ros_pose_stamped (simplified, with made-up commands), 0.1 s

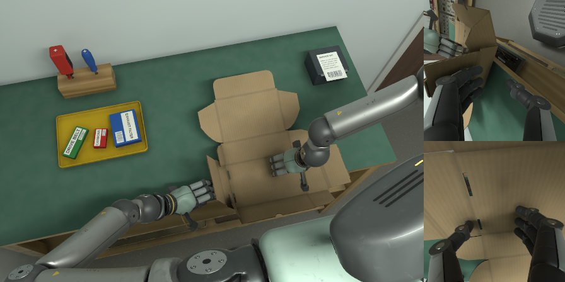R 418 -100 843, 24 6 -97, 1 100 6, 75, tips 0 -47 145, 23 46 147, 0 45 147, -23 45 147. L 358 188 881, 16 -75 -65, -23 61 -76, 39, tips 0 29 145, 23 -29 147, 0 -28 147, -23 -28 147. Base. Camera 48 245 2004, 40 -9 -91, -22 -98 0
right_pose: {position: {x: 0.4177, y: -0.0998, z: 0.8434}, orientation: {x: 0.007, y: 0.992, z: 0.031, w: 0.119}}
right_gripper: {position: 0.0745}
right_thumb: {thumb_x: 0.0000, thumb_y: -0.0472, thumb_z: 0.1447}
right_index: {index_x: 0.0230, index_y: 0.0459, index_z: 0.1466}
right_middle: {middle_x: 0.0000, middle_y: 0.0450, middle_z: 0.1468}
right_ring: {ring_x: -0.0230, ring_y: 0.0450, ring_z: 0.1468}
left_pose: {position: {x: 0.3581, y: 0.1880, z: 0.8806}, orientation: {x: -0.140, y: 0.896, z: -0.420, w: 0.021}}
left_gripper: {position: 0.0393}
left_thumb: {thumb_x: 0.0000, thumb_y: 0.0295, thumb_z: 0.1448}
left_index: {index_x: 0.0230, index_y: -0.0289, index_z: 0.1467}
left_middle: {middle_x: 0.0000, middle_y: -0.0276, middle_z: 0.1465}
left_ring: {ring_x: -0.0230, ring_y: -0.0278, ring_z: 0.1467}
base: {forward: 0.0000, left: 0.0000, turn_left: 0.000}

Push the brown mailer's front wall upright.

right_pose: {position: {x: 0.4169, y: -0.0995, z: 0.8368}, orientation: {x: 0.008, y: 0.992, z: 0.035, w: 0.119}}
right_gripper: {position: 0.0594}
right_thumb: {thumb_x: 0.0000, thumb_y: -0.0424, thumb_z: 0.1456}
right_index: {index_x: 0.0230, index_y: 0.0406, index_z: 0.1474}
right_middle: {middle_x: 0.0000, middle_y: 0.0447, middle_z: 0.1469}
right_ring: {ring_x: -0.0230, ring_y: 0.0447, ring_z: 0.1469}
left_pose: {position: {x: 0.3340, y: 0.1936, z: 0.8848}, orientation: {x: -0.206, y: 0.886, z: -0.414, w: -0.021}}
left_gripper: {position: 0.0402}
left_thumb: {thumb_x: 0.0000, thumb_y: 0.0300, thumb_z: 0.1447}
left_middle: {middle_x: 0.0000, middle_y: -0.0276, middle_z: 0.1466}
left_ring: {ring_x: -0.0230, ring_y: -0.0278, ring_z: 0.1466}
base: {forward: 0.0000, left: -0.0001, turn_left: -0.001}
